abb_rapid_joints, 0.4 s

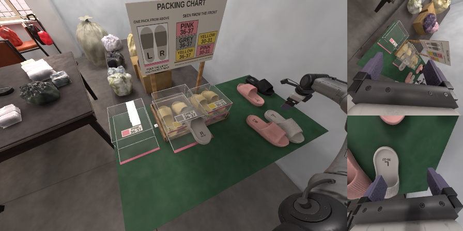R joints 23 96 -56 46 110 -59 127, 226 -915 135, 4 -24 -97, 6 -97 24, 94. L joints 129 38 -76 87 104 -91 86, 505 168 654, 55 -33 -76, 30 -77 56, 94. Torso joints 262. Base. Head -36 52. Camera 221 -44 661, 50 -36 -79, -59 -81 0
T_ROB_R: MoveAbsJ [22.8,95.9,-55.8,46.2,110.2,-59.1,127.1], vmax, fine, tool0;
T_ROB_R: g_MoveTo 94.0;
T_ROB_L: MoveAbsJ [128.9,38.3,-75.7,87.1,104.1,-91.1,86.3], vmax, fine, tool0;
T_ROB_L: g_MoveTo 94.0;
Set_torso [262.3];
Set_base [0.0,0.0,0.0];
Set_head [-36.0,51.9];

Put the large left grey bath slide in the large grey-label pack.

T_ROB_R: MoveAbsJ [23.5,93.9,-58.7,45.3,123.5,-62.4,138.4], vmax, fine, tool0;
Set_head [-36.0,52.1];
